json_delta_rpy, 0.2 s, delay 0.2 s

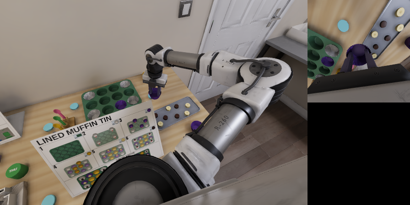R 698 -159 147, -1 0 -100, -58 -81 1, 34. Base. Head -16 52. Camera 242 -21 669, 59 -17 -79, -28 -96 0

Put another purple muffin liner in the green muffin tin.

{"arm": {"position": {"x": 33.2, "y": 29.1, "z": -12.2}, "grip": 0.32}}
